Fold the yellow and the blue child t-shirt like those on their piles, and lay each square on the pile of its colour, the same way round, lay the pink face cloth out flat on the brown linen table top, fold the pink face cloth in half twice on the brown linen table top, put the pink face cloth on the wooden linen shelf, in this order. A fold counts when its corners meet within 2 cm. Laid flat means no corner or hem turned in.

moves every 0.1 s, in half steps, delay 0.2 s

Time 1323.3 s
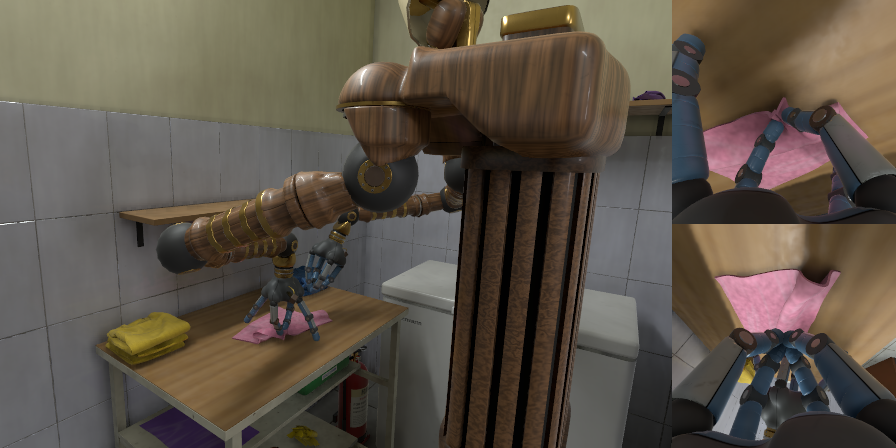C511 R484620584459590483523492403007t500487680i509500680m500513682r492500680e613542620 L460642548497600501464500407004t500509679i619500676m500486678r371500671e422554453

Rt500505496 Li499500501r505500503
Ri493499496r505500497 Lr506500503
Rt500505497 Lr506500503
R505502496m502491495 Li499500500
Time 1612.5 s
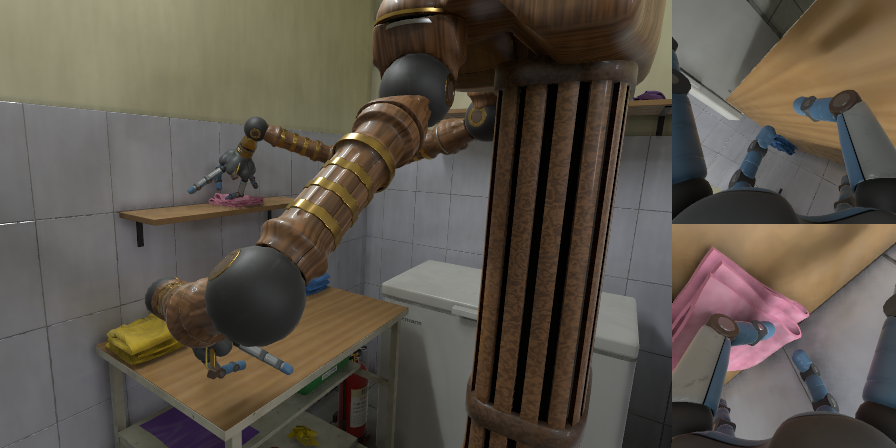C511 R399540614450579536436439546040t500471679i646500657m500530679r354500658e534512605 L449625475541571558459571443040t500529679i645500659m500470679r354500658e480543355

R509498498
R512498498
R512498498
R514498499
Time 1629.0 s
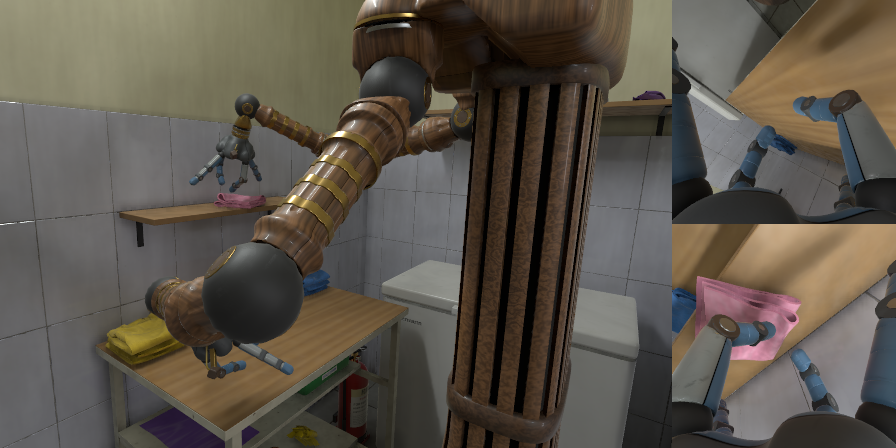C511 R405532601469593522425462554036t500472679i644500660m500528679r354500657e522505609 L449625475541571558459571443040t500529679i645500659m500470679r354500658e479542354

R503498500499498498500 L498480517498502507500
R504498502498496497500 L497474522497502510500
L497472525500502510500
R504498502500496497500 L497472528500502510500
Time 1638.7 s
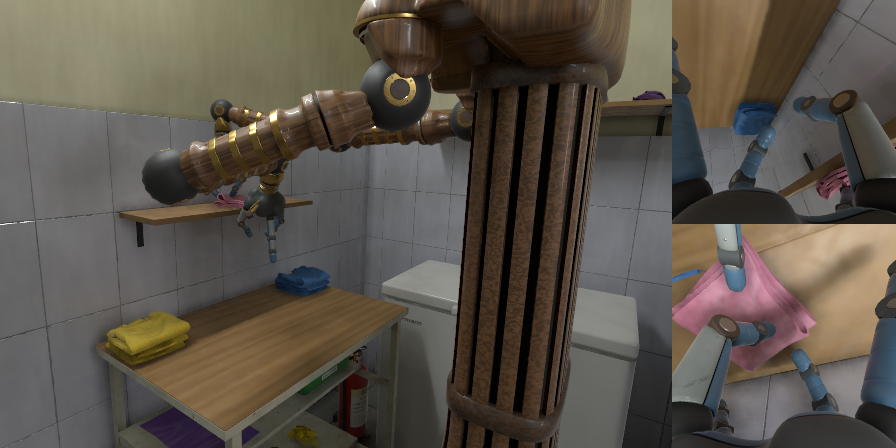C511 R401541605500600500401500513036t500472679i644500660m500528679r354500657e504488593 L438570573474585545413500451040t500529679i645500659m500470679r353500656e422517443

R504508499 Lr506500506
R504504499
Lr507500506
hold
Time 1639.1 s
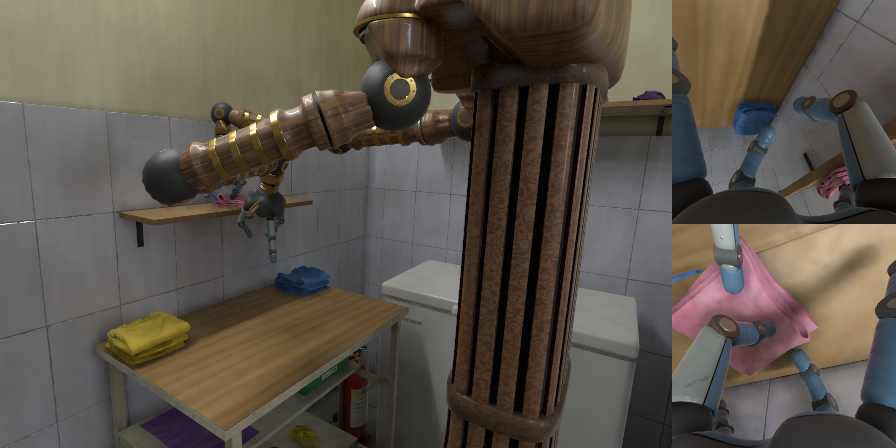C511 R401543605500600500401500513036t500472679i644500660m500528679r354500657e505490593 L438570573474585546413500451040t500529679i645500659m500470679r353500657e423517443

hold
Rt500504500i502500498m500495500
hold
Rt500504500m500495500
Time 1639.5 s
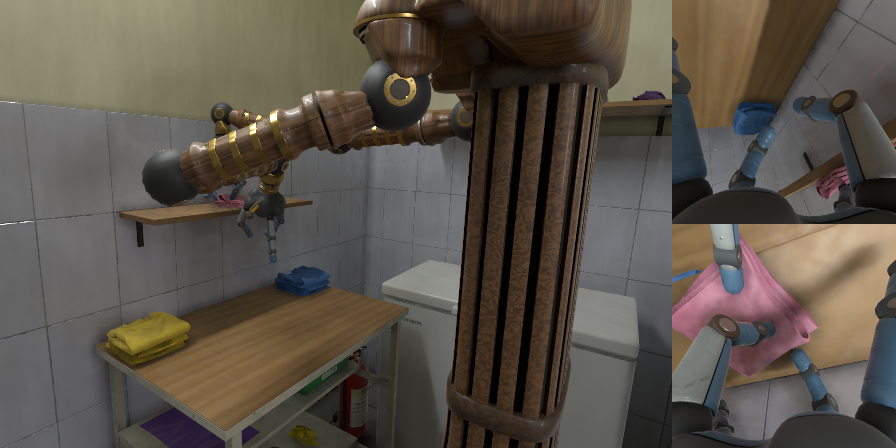C511 R401543605500600500401500513035t500473679i644500660m500527679r354500657e505490593 L438570573474585546413500451040t500529679i645500659m500470679r354500657e423517443

Rt500505500m500495500
Rm500495500
Rt500505500m500495500 Lr507500506
Rt500505500m500494500
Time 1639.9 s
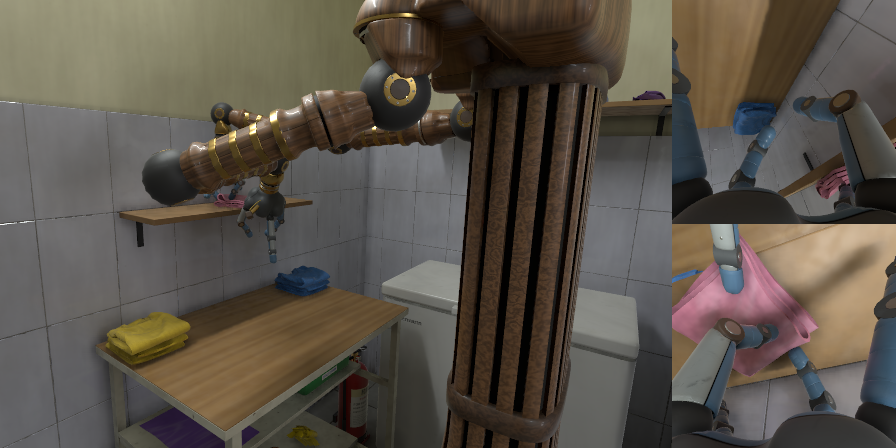C511 R401543605500600500401500513023t500479679i643500661m500521679r354500657e505490593 L438570573474585546413500451040t500529679i645500659m500470679r354500657e423517443

Rt500505500m500494500
Rt500505500m500494500
Rt500505500m500494499
Rt500505500m500494499
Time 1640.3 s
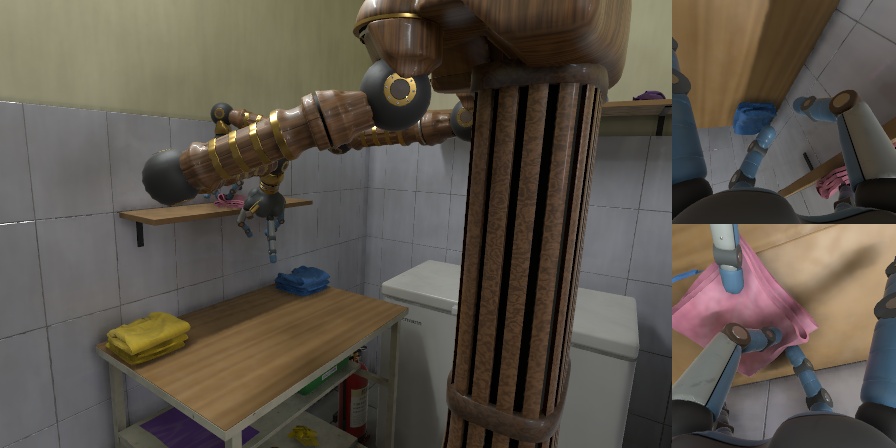C511 R401543605500600500401500513011t500484679i643500661m500515680r354500657e505490593 L438570573474585546413500451040t500529679i645500659m500470679r354500657e423517443

Rt500506499m500494499
Rt500506499m500494499
Rt500507499m500492501 Lr508500506
Rt500502499m500491500
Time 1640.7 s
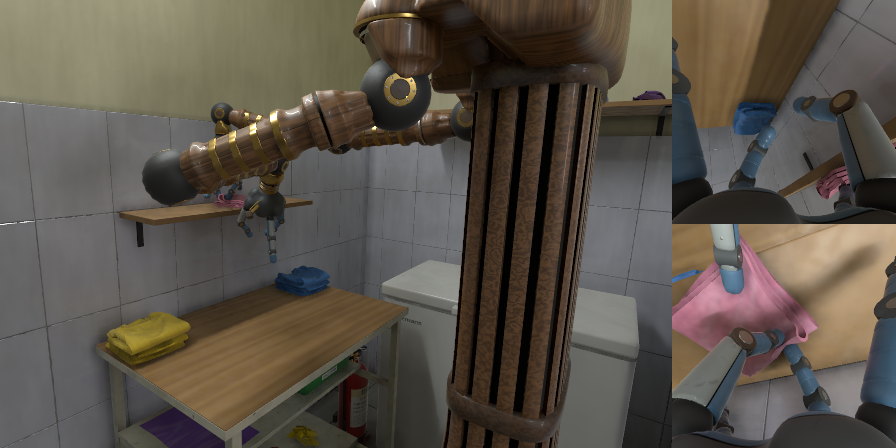C511 R402543605500600500401500513005t500488680i643500661m500512680r354500657e505490593 L438570573474585546413500451040t500529679i645500659m500470679r354500657e423517443

Rt500505498m500490498
Rt500508496i502500498m500487494r502500502
Rt500513494i499500501m500484491r507500506
Rt500514493i494500505m500481489
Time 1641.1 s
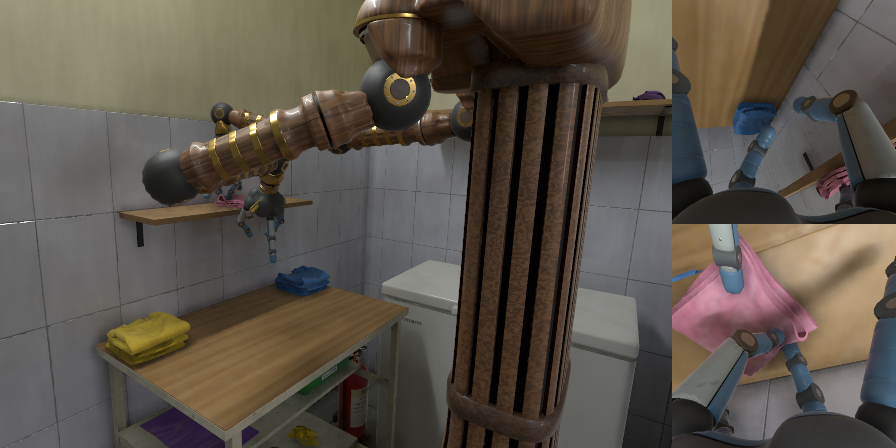C511 R401543605500600500401500513003t500487681i642500661m500509683r354500657e505490593 L438570574474585546413500451040t500529679i645500659m500470679r354500657e423517443

Ri492500506r508500506
Rt500513493i491500506r508500506 Lr507500507
Ri493500505r508500506
Ri492500505r508500505
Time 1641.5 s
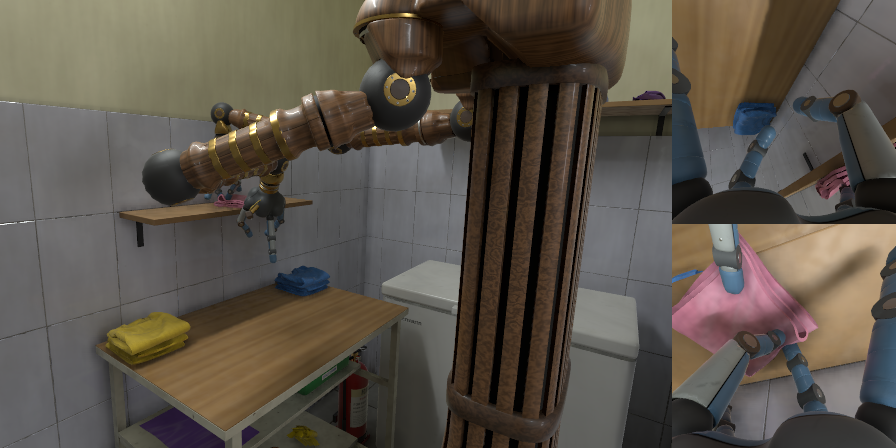C511 R402543605500600500401500513002t500489681i634500667m500510683r363500665e505490593 L438570574474585546413500451040t500529679i645500659m500470679r354500657e423517443

Ri492500505r508500505 Lr508500507
R504498499r508500505
R504496499i494500503r508500505
Ri495500502r509500505
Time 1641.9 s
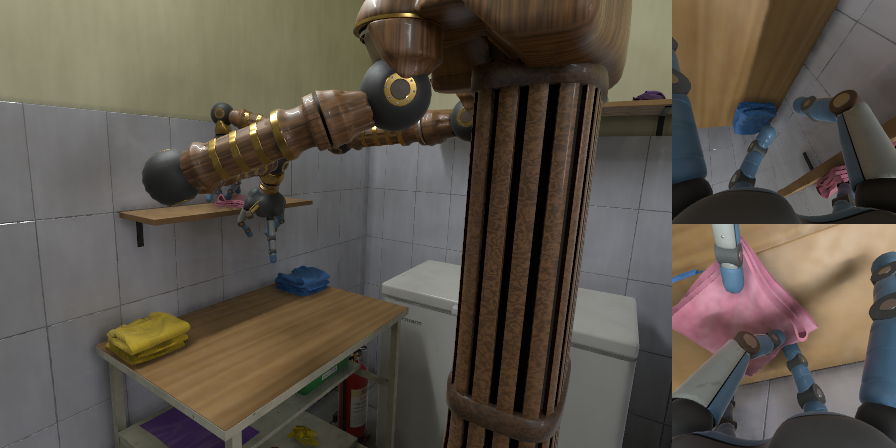C511 R402543605500600500401500513002t500489681i625500673m500510683r372500671e505490593 L438569573474585546413500451040t500529679i645500659m500470679r355500658e423517443

R504496499i496500502r508500504 Lr507501505
R504496499i495500502
R504496499i495500502r504500502
Rr503500501 Lr507500505
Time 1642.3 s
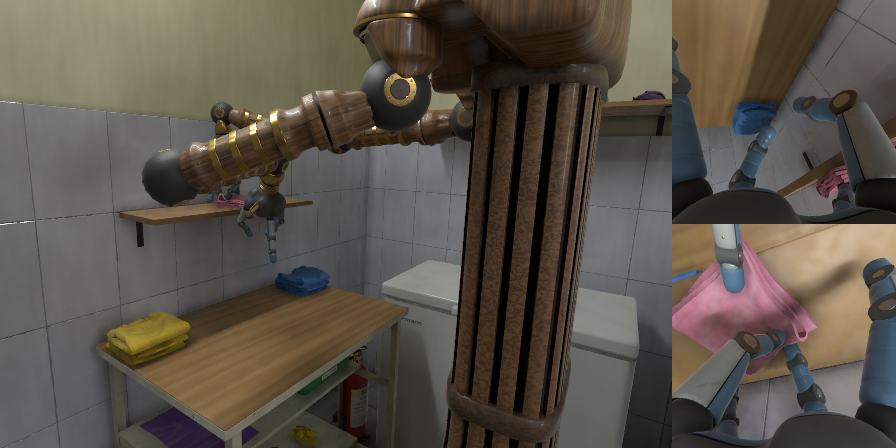C511 R401542605500600500401500513002t500489681i620500675m500510683r382500676e505489593 L438570574474585546413500451040t500529679i645500659m500470679r354500658e423517443

R504496499 Lr507500506
hold
R506496498
hold
R504498499
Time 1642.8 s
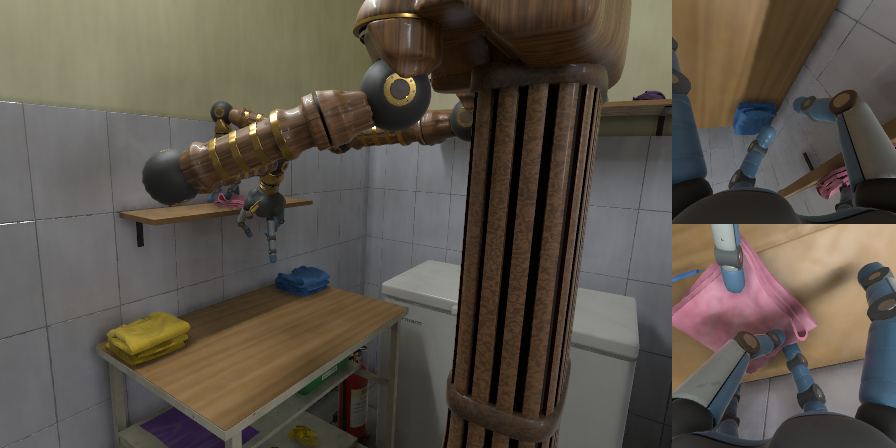C511 R401542605500600500401500513001t500489681i616500677m500510683r385500677e505489593 L438570574474585546413500451040t500529679i645500659m500470679r354500657e423517443

hold
Lr508500507
hold
hold
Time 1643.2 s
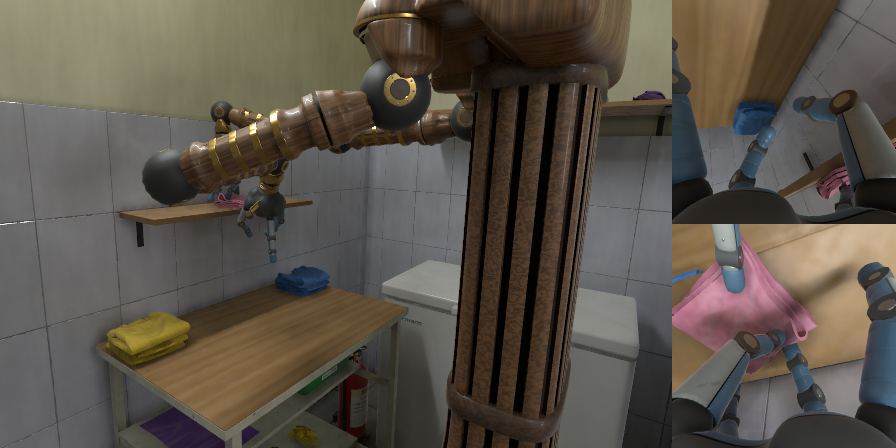C511 R401542605500600500401500513001t500489681i616500677m500510683r385500677e505489593 L438570573474585546413500451040t500529679i645500659m500470679r354500657e423517443

hold
hold
R506498498 Lr508499507
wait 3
R503496498 Lr507500506
R503492498
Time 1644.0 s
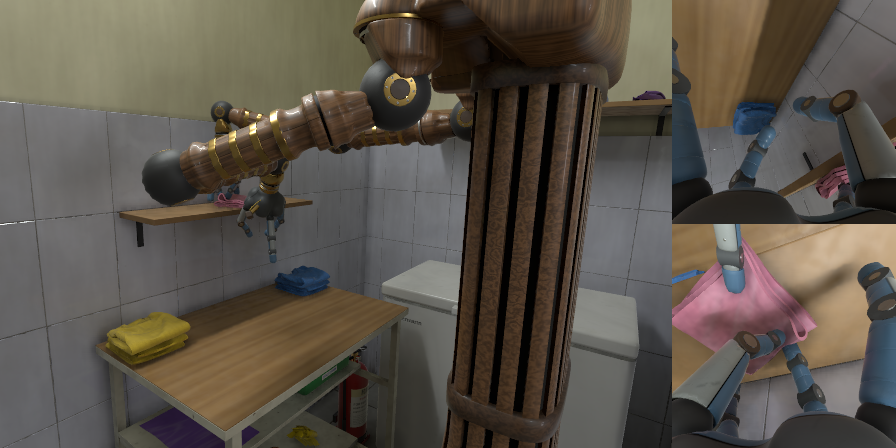C511 R402542605500600500401500513001t500489681i616500677m500510683r385500677e505489593 L438570573474585546413500451040t500529679i645500659m500470679r354500658e423517443

R505488496
R505488496
R503488495
R504490492
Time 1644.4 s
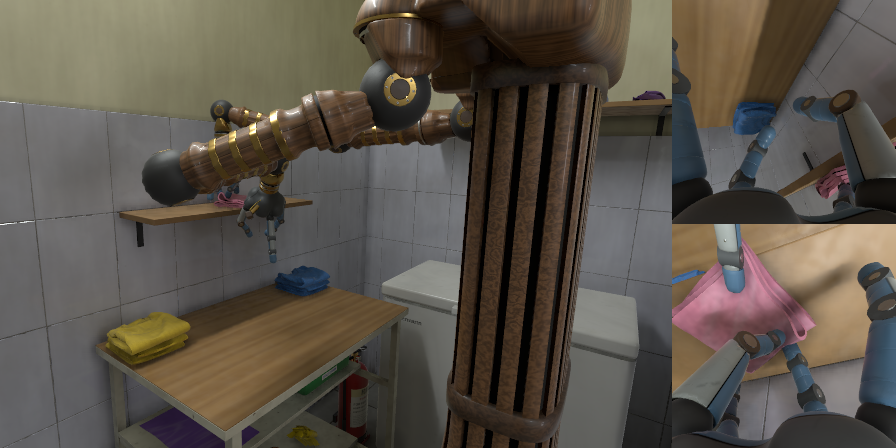C511 R401540605500600500401500513001t500489681i616500677m500510683r385500677e504488593 L438570573474585546413500451040t500529679i645500659m500470679r354500658e423517443

R504490492
R504492492 Lr507500505
R503494490e495486491
R503496488e495490491
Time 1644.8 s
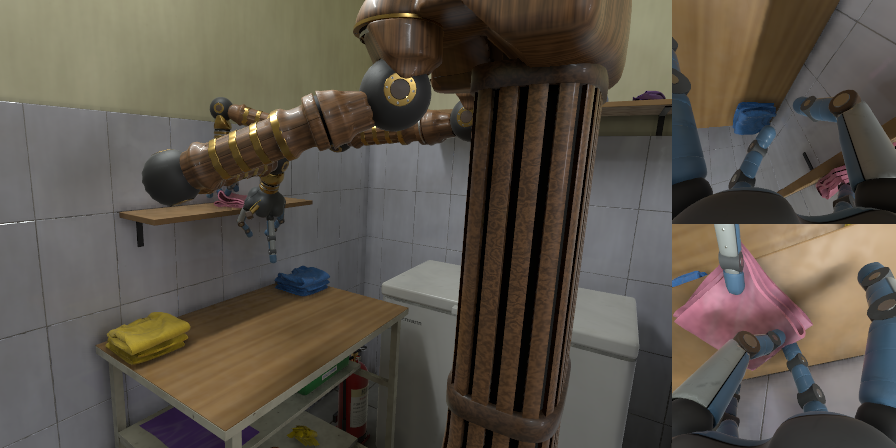C511 R401538603500600500401500513001t500489681i616500677m500510683r385500677e504488593 L438570573474585546413500451040t500529679i645500659m500470679r354500658e423517443

R504494489
R504496489 Lr507500506
R503496490
R503498490
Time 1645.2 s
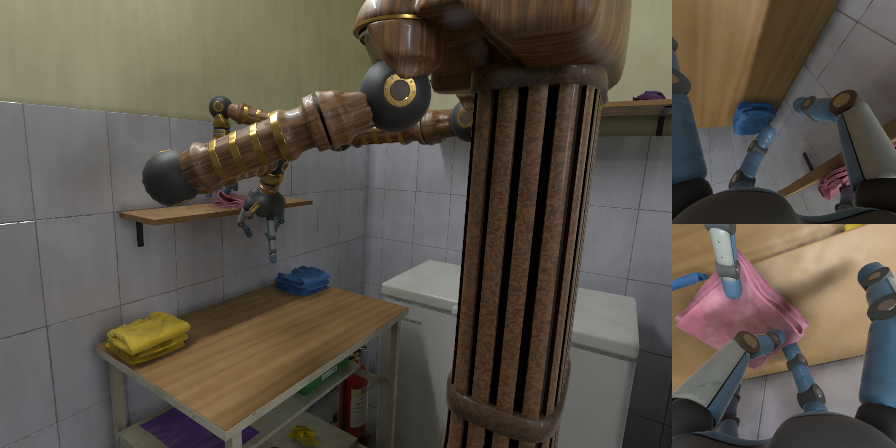C511 R401538601500600500401500513002t500489681i616500677m500510683r385500677e504487593 L438570574474585546413500451040t500529679i645500659m500470679r354500657e422517443

hold
Lr508500507
hold
R503498498
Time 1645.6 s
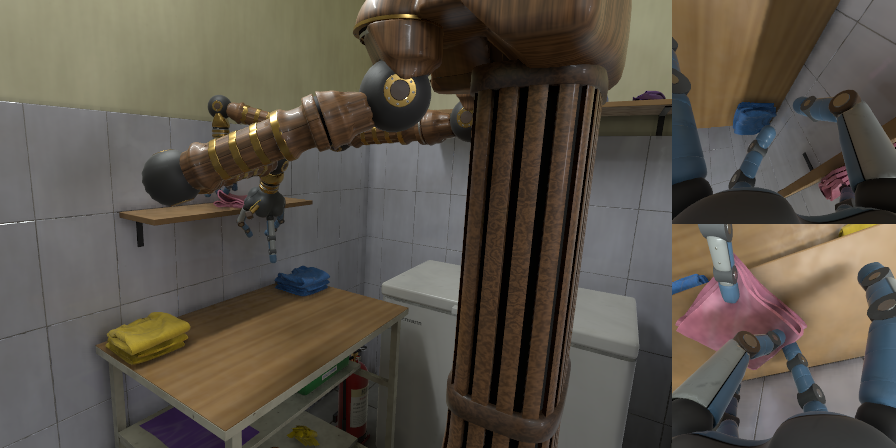C511 R401538600500600500401500513002t500489681i616500677m500510683r385500677e504487593 L438570573474585546413500451040t500529679i645500659m500470679r354500657e422517443

hold
Lr507499507
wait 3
R505498496
R502498493
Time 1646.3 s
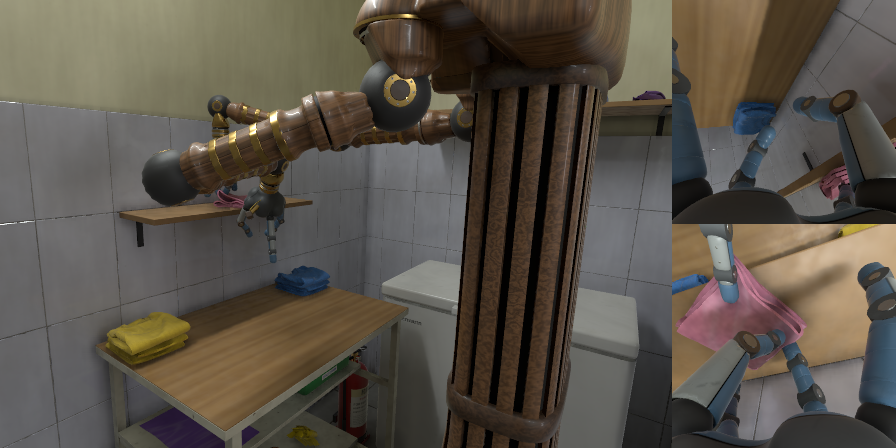C511 R401538600500600500401500513002t500489681i616500677m500510683r385500677e504487593 L438570573474585546413500450040t500529679i645500659m500470679r354500658e423517443

R501498492
R501498489
R501500489
R500502490 Lr507498506
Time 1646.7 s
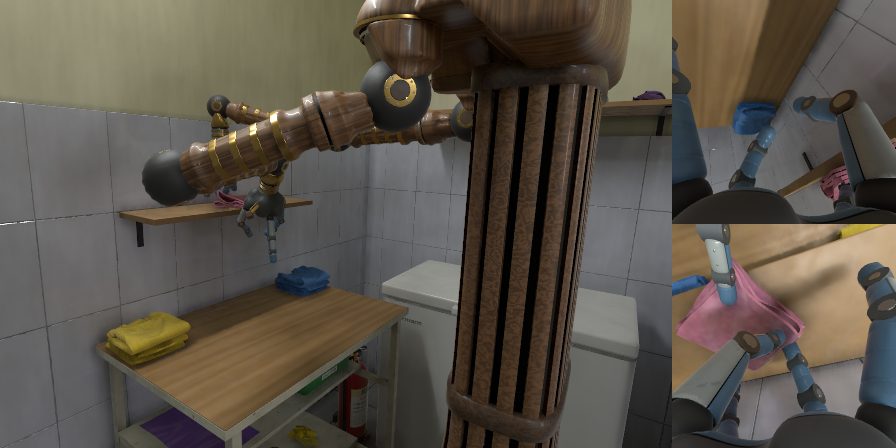C511 R401538598500600500401500513002t500489681i616500677m500510683r385500677e504488592 L438570573474585546413500450040t500529679i645500659m500470679r354500658e423517443

R499502493
R501502494
R502504496
R503506498
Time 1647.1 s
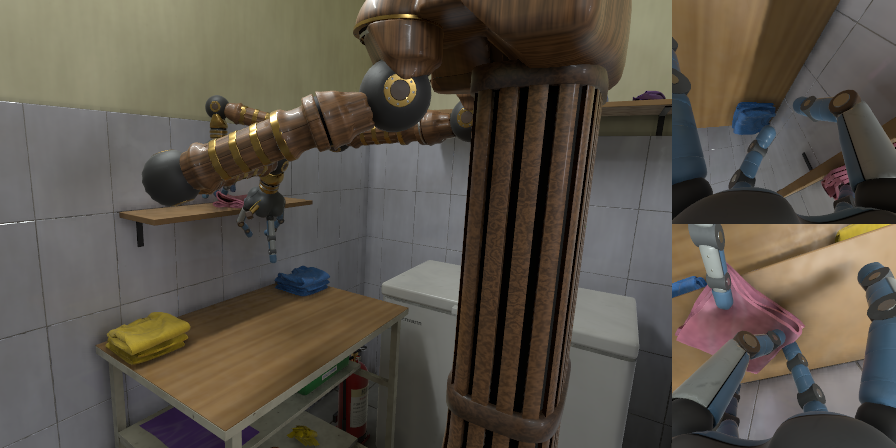C511 R400539596500600500401500513002t500489681i616500677m500510683r385500677e503488591 L438570573474585546413500450040t500529679i645500659m500470679r354501657e423517443

R502508499
R502508499 Lr508498506
R502508499
R502506499
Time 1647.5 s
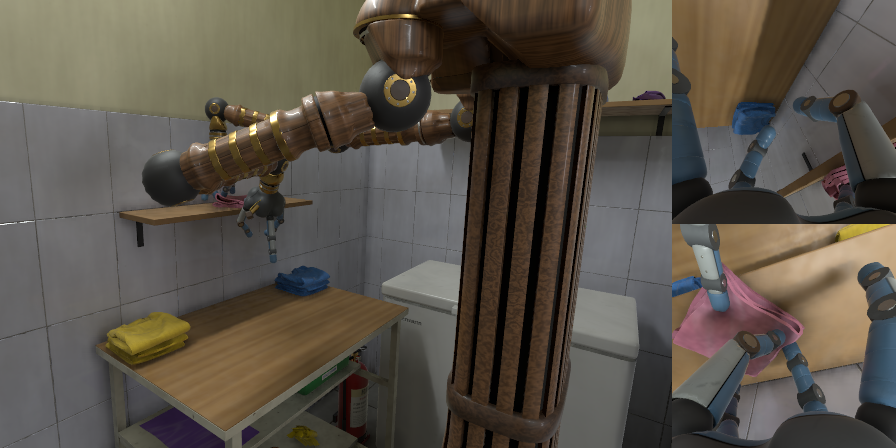C511 R400541596500600500401500513002t500489681i616500677m500510683r385500677e503489591 L438570573474585546413501450040t500529679i645500659m500470679r354500658e423517443

R503504500 Lr507497506
hold
hold
hold
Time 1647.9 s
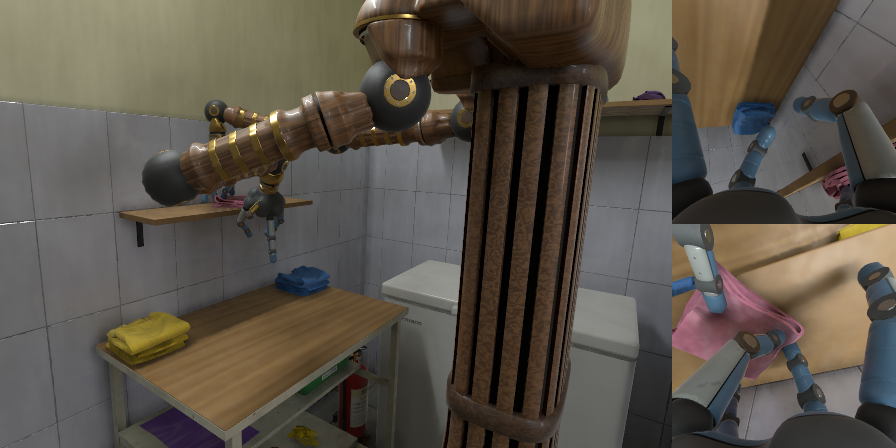C511 R399542596500600500401500513002t500489681i616500677m500510683r385500677e503489590 L438570573474585546413501450040t500529679i645500659m500470679r354500657e423517443

Rt500510494i502500499m500484491r497500499
Rt500500496i514500493m500497494r486500493
Rt500487499i522500487m500512497r481500489
Rt500486498i520500487m500517497r479500487
Rt500486499i516500489m499520498r482500487 Lr508498507
R506498501t500493500i511500492m499511500r488500491
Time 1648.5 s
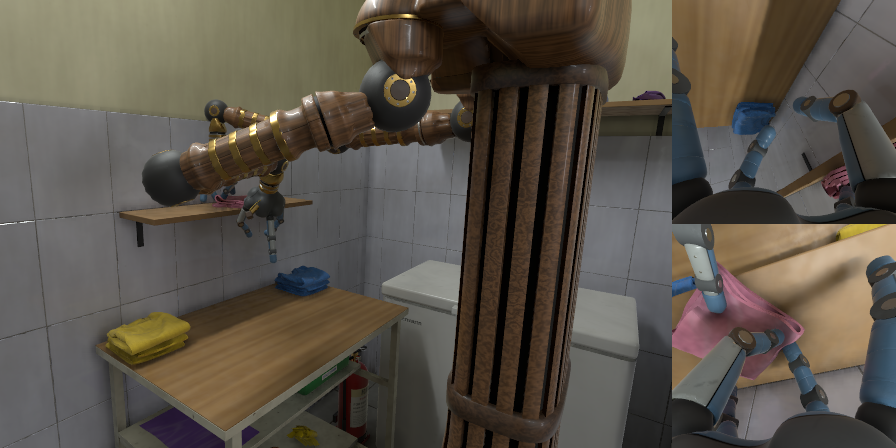C511 R399542596500600500401500513011t500482679i631500669m501513679r371500670e503489590 L438570573474585546413501450040t500529679i645500659m500470679r354499657e423517443

Rt500498500i507500494r492500494
Rm500500501
Rt500501500
Lr507499506
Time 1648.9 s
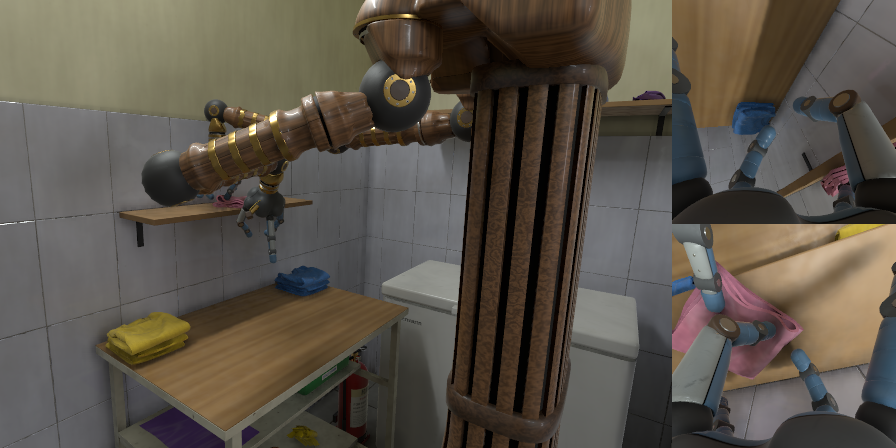C511 R399542596500600500401500513036t500472679i645500659m500528679r354500658e503489590 L438570573474585546413501450040t500529679i645500659m500470679r354499658e423517443

R503498500
R503496500r498500498
hold
R504494499
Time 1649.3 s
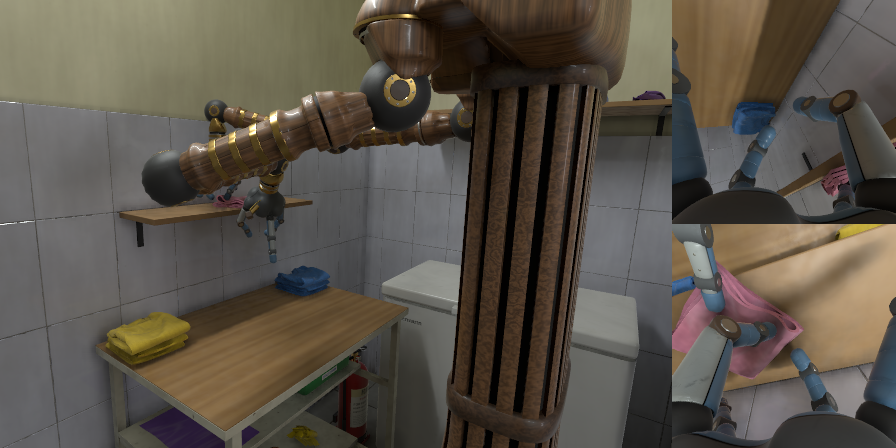C511 R399542596500600500401500513034t500473679i646500657m500527679r356500659e502489590 L438570573474585546413501450040t500529679i645500659m500470679r354500658e423517443

R503492500 Lr507499505
R504490499r497500497 Lr507500505
R506488501
R507486499
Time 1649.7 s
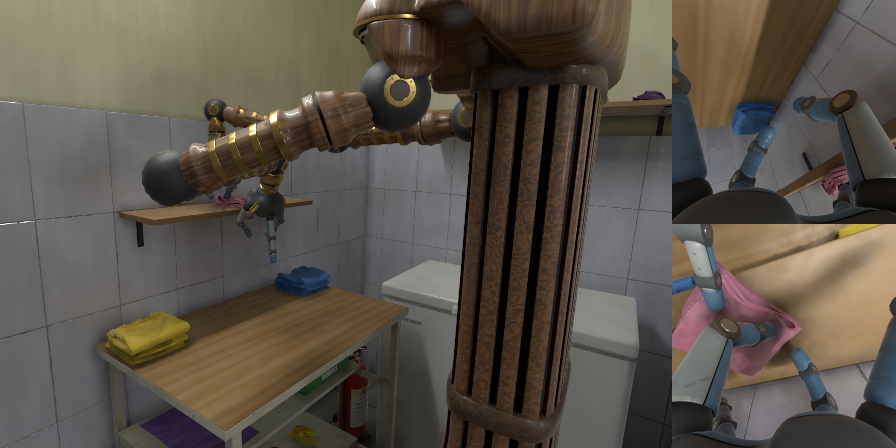C511 R399541596500600500401500513034t500473679i646500657m500527679r356500660e502488590 L438570573474585546413501450040t500529679i645500659m500470679r354500658e423517443

R507484499
R507480499
R507478499
R509478498
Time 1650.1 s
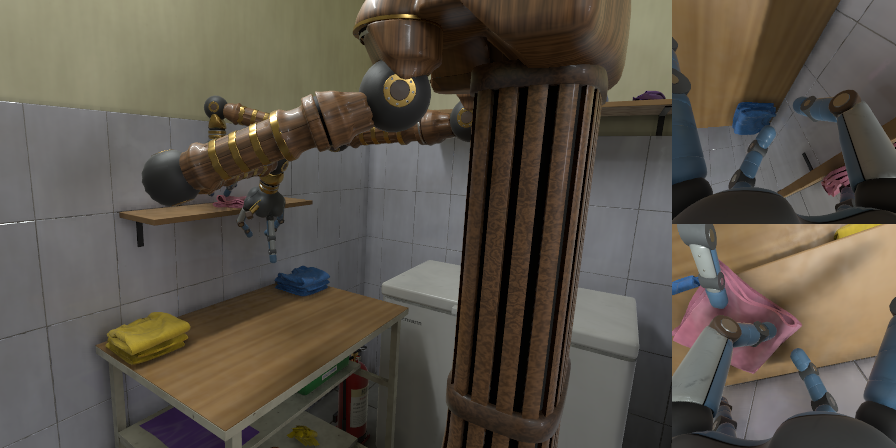C511 R399538596500600500401500513034t500473679i646500657m500527679r356500660e502487590 L438570573474585546413500450040t500529679i645500659m500470679r354500657e423517443

R509482498
R507484499 Lr507499506
R506488501
hold
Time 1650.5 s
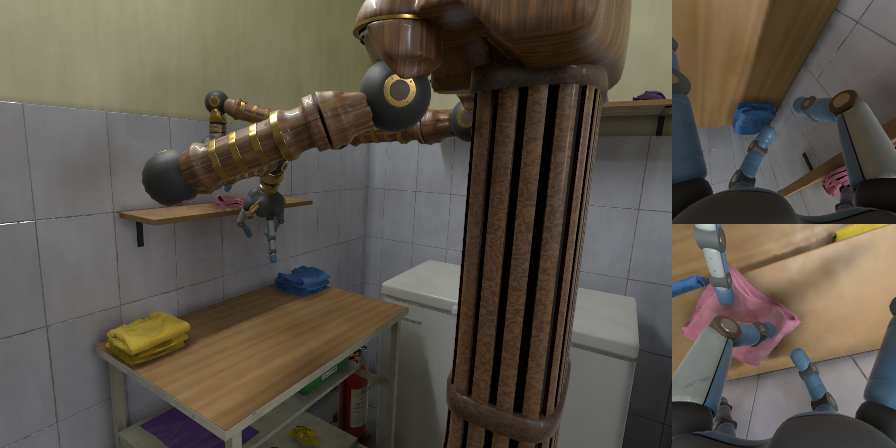C511 R400534596500600500401500513034t500473679i646500657m500527679r356500660e502485591 L438570573474585546413500450040t500529679i645500659m500470679r354500657e423517443

hold
R506498498 Lr507499507
hold
hold
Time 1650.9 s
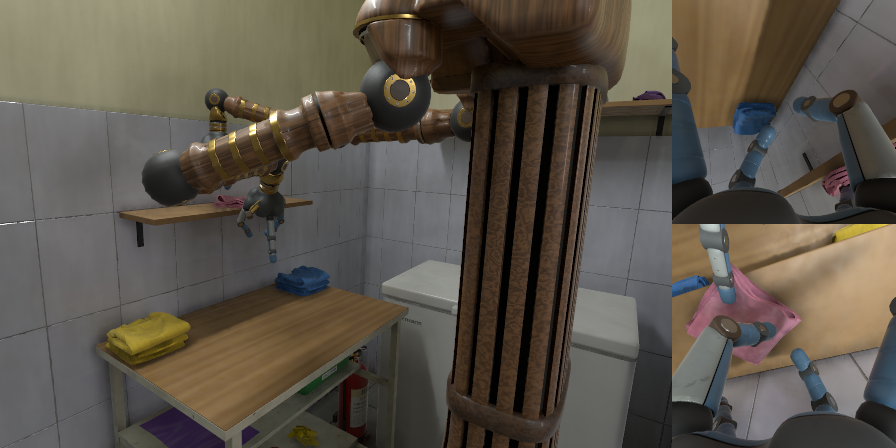C511 R400533596500600500401500513034t500473679i646500657m500527679r356500660e502485590 L438570573474585546413500450040t500529679i645500659m500470679r354500657e423517443

hold
hold
R504496502 L502502499
R506492501 L500500497
R507490499 L499500498
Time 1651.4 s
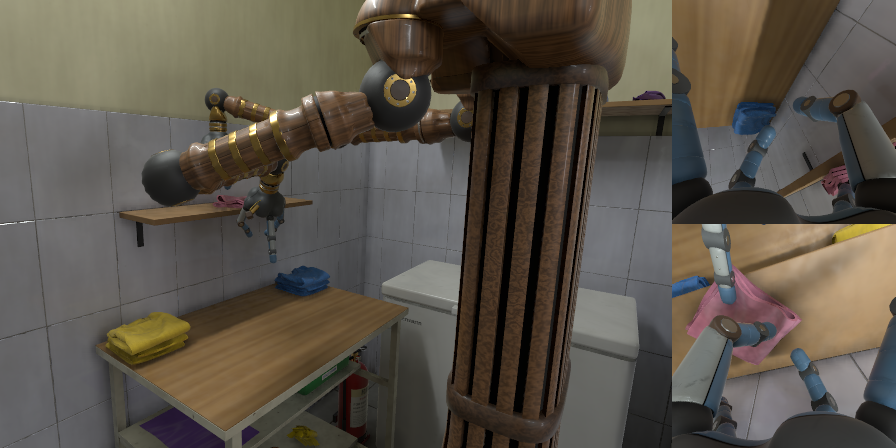C511 R400532596500600500401500513034t500473679i646500657m500527679r356500660e502485590 L438569573474585546413500450040t500529679i645500659m500470679r354500658e423517443

R506490501 L498498497497502500500
R506488501 L496498495r506500505
R507488499 L496500495
R507488499 L496500495r505501504
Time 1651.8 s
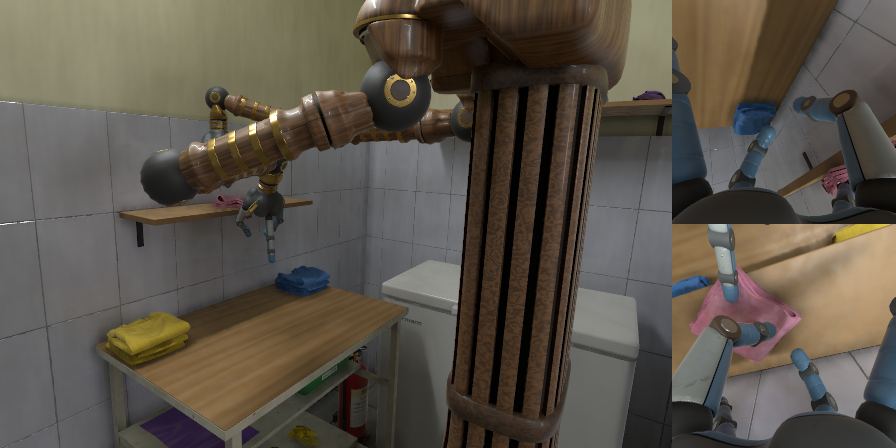C511 R400530596500600500401500513034t500473679i646500657m500527679r356500660e502484591 L437569573474585546413500451040t500529679i645500659m500470679r355499659e422517442

R506488501 L495500494
R506486501 L495502494r505502504
R507486499 L493502495498502497500r504502503
R507486499 L493500495r504503503
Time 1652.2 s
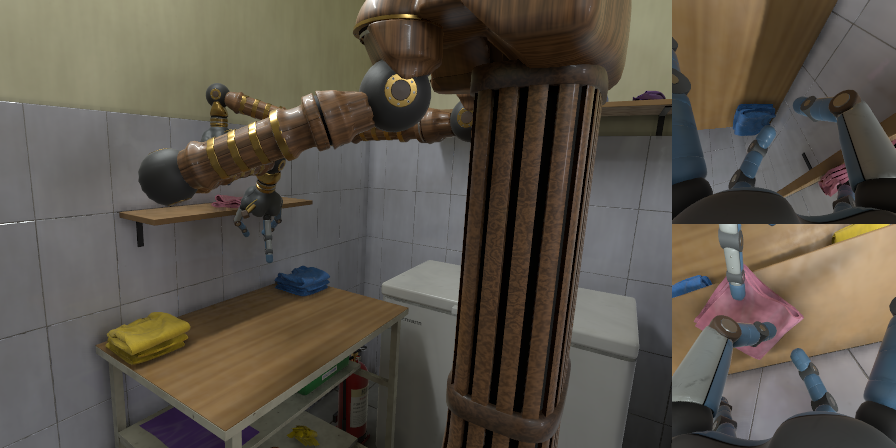C511 R401528597500600500401500513034t500473679i646500657m500527679r356500660e503483591 L435569571474585546412500452040t500529679i645500659m500470679r355498659e422516440

R507486499 L493500495
R507486499 L493502495497500500500
R507486502 L493500495r504502503
R507486502 L493500495
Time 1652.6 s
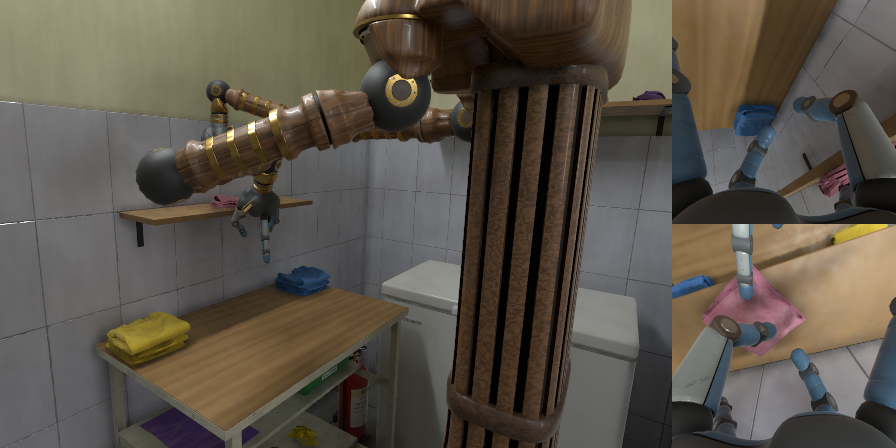C511 R401525597500600500401500513034t500473679i646500657m500527679r356500660e503482591 L434569570475585546412500453040t500529679i645500659m500470679r355500658e422516438

R507486499 L495500497499500498500
R507486499 L495500497r503501504
R506488501e496484498 L495500494
R506488501 L495500497
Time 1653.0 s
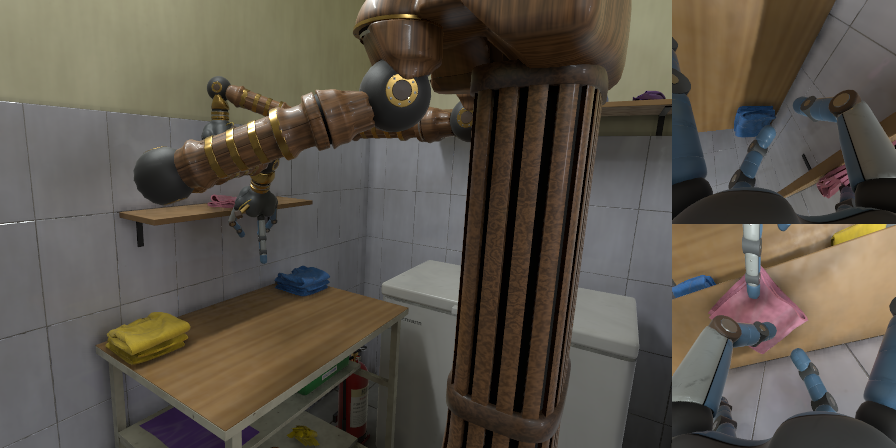C511 R402522597500600500401500513034t500473679i646500657m500527679r356500660e503480592 L432569569476585546411500454040t500529679i645500659m500470679r354500657e422516437

R507488502 L496500498499500498500
R507488499 L496500498e499490498
R507490499 L498502497e498490501
R507492499 L498500497e500496503
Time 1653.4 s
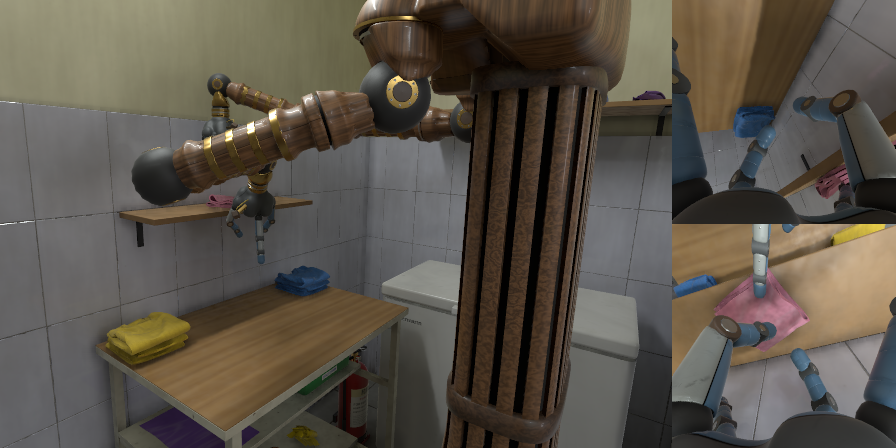C511 R402520597500600500401500513034t500473679i646500657m500527679r356500660e503478592 L430569569476585547411500454040t500529679i645500659m500470679r354500658e421515435

R506494501 Le501502504
R506494501 L500500500
hold
Lr503500503
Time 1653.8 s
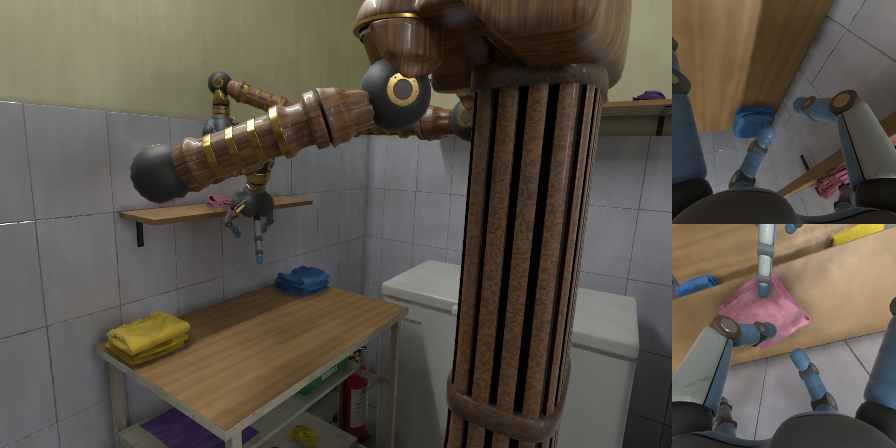C511 R402519597500600500401500513034t500473679i646500657m500527679r356500660e503477593 L430569568476585546411500454040t500529679i645500659m500470679r354500658e421515435

hold
hold
L502500499
L499500498
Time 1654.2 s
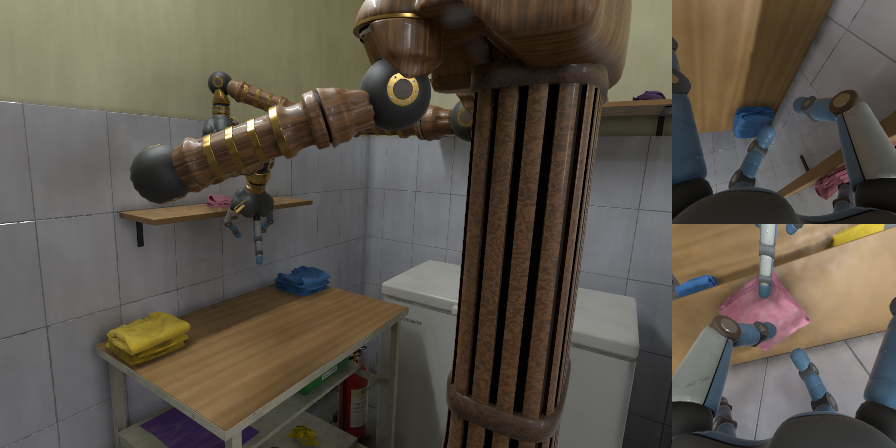C511 R402519597500600500401500513034t500473679i646500657m500527679r356500660e503477593 L430569568476585546411500454040t500529679i645500659m500470679r354500658e421515435

L499500498r504501503
L499500498
L496500498
L496500498
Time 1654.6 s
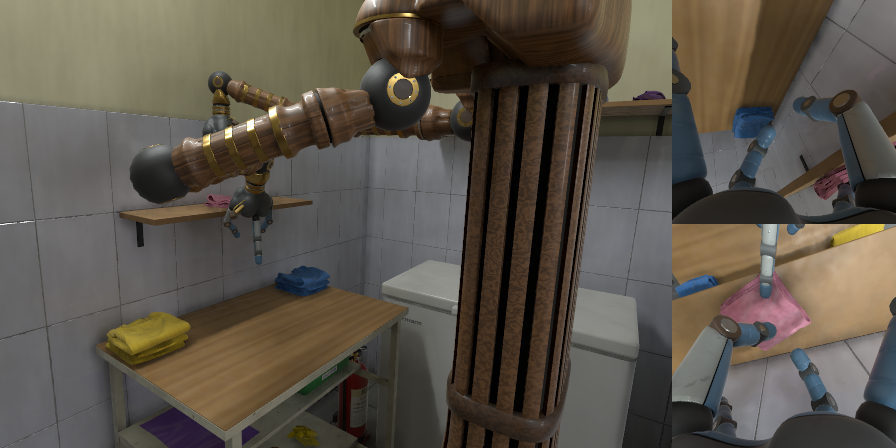C511 R402519597500600500401500513034t500473679i646500657m500527679r356500660e503477593 L429569568476585546411500454040t500529679i645500659m500470679r354500658e421515434

R504498499 L495500497
L495500497
L493500498
L493500498
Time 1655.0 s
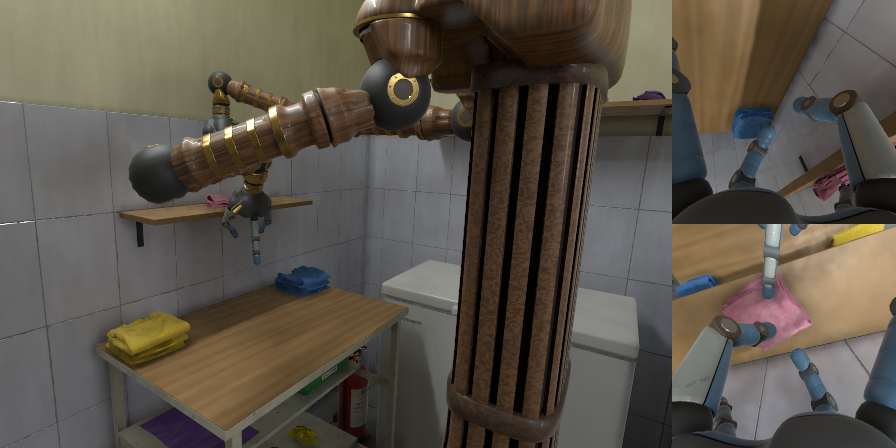C511 R402519597500600500401500513034t500473679i646500657m500527679r356500660e503477593 L427569567476585546411500454040t500529679i645500659m500470679r354500657e421515433

L493500498
L493498498
L493498498
L493500498
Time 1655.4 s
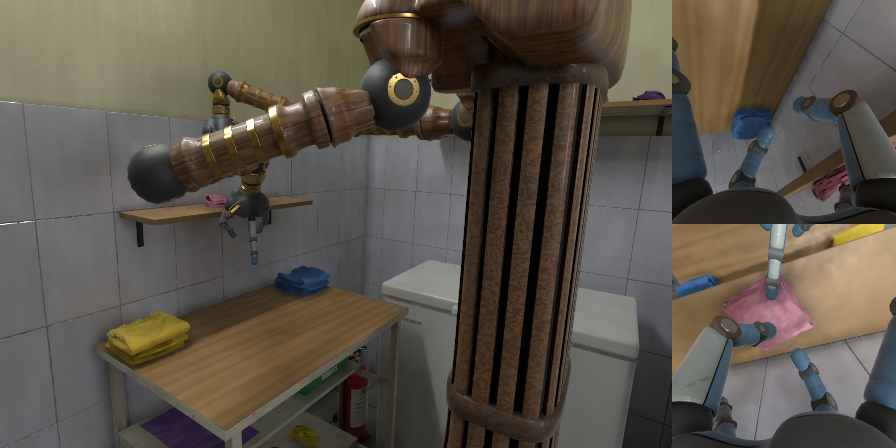C511 R402519597500600500401500513034t500473679i646500657m500527679r356500660e503477593 L426569567476585546411500454040t500529679i645500659m500470679r354500657e421515432

L493500498r503502503
L494500499
L494500499
L496500501
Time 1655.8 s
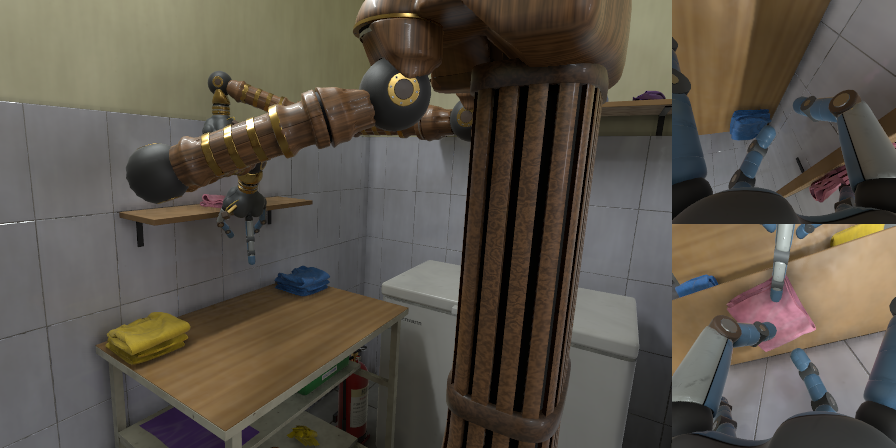C511 R402519597500600500401500513034t500473679i646500657m500527679r356500660e503477593 L424569566476585546411500454040t500529679i645500659m500470679r354500657e421514432

L497500500r504501504
L497500500
L497500500
L497500500
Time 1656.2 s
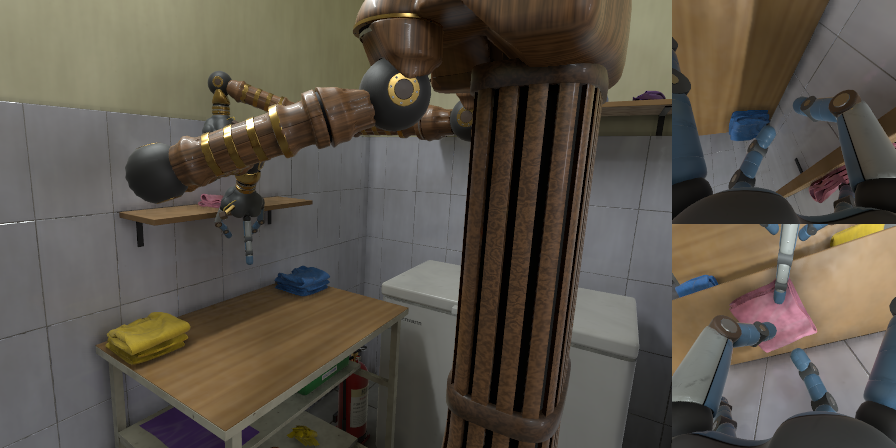C511 R402519597500600500401500513034t500473679i646500657m500527679r356500660e503477593 L422569566476585546411500454040t500529679i645500659m500470679r354501657e421514431

L497500500r504500504
L497500500
hold
Lr503501502
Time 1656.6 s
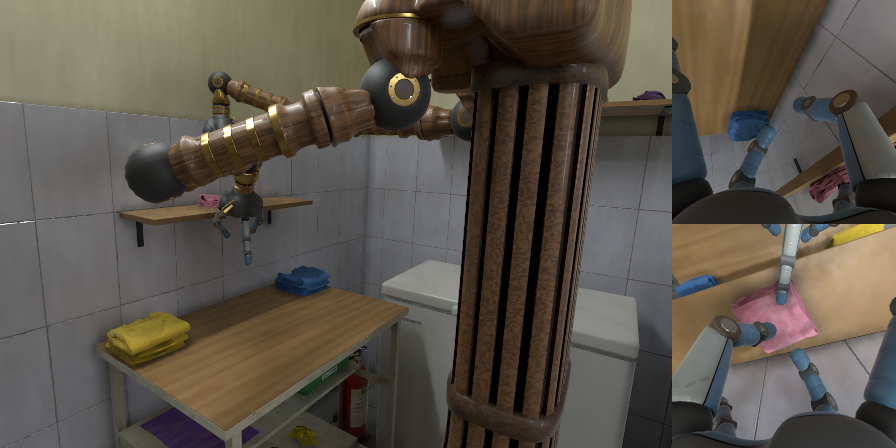C511 R402519597500600500401500513034t500473679i646500657m500527679r356500660e503477593 L421569566476585547411500454040t500529679i645500659m500470679r355500658e421514431

Lr502501501
Lr501501500
L503500500r501501500
L503494500r500501499
L503486500r500501498
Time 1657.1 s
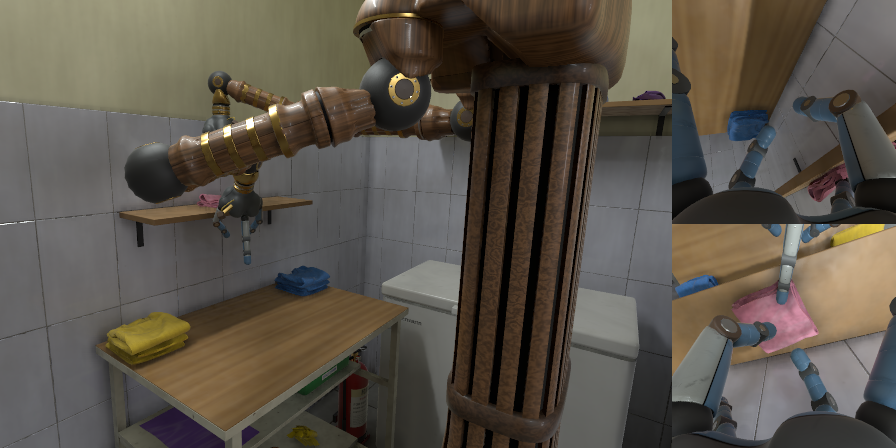C511 R402519597500600500401500513034t500473679i646500657m500527679r356500660e503477592 L421569566476585547411500454040t500529679i645500659m500470679r356500660e421514431

L504480499
L508474497r498501496
L511470491
L516468488r500500501
